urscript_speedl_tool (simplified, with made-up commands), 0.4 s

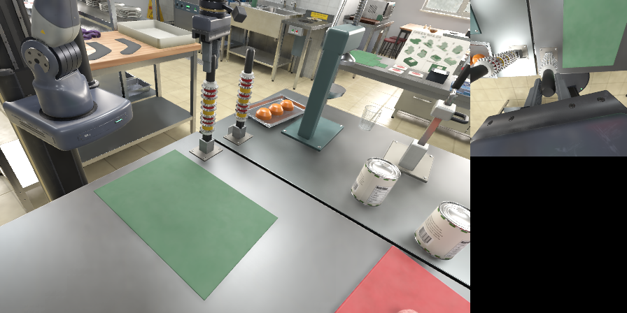R -40 227 685, 1 100 0, -44 1 -90, 27. Base. Camera 512, 7 61 79, 99 -11 0

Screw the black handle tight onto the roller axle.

speedl(in_tool([0.001, 0.000, -0.001, -0.01, 0.00, 0.17]), a=5)
rq_move(207)
set_base([0.000, 0.000, 0.000])
